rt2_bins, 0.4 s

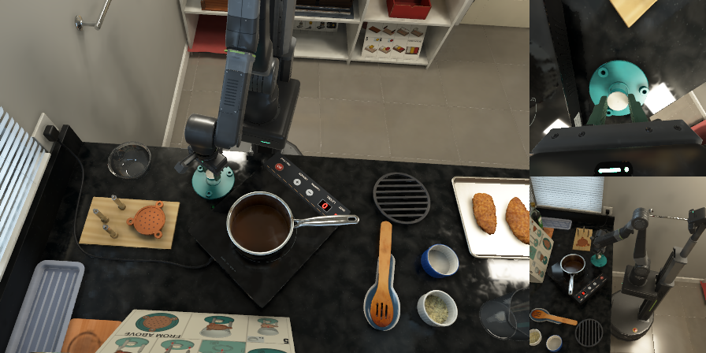R 413 -57 65, 0 0 -100, -42 -91 0, 36. Base. Camera 868 199 1010, -45 -9 -89, -24 97 3

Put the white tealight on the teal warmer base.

0 127 128 106 129 127 128 254 128 128 128
